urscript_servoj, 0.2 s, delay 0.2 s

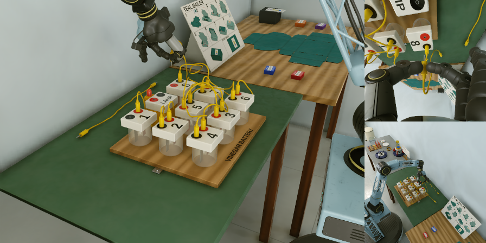R joints -17 24 -19 91 -21 75 23, 696 -106 199, -14 -47 -87, 96 -29 1, 5, tips 0 -16 158, 30 97 176, 0 12 161, -30 95 176. Torso joints 265. Base. Camera 215 894 598, 35 -80 -50, -92 -40 0
servoj([-0.2899, 0.4213, -0.3399, 1.5842, -0.3747, 1.3137, 0.3936])
rq_move(247)
set_thumb([0.000, -0.016, 0.158])
set_index([0.030, 0.097, 0.176])
set_middle([0.000, 0.012, 0.161])
set_ring([-0.030, 0.095, 0.176])
set_torso([0.265])
set_base([0.000, 0.000, 0.0000])

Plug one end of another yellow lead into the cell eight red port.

servoj([-0.2784, 0.4736, -0.3447, 1.6241, -0.3558, 1.2544, 0.4478])
rq_move(255)
set_thumb([0.000, -0.008, 0.153])
set_index([0.030, 0.096, 0.176])
set_middle([0.000, -0.002, 0.153])
set_ring([-0.030, 0.094, 0.176])
set_base([0.000, 0.000, 0.0001])
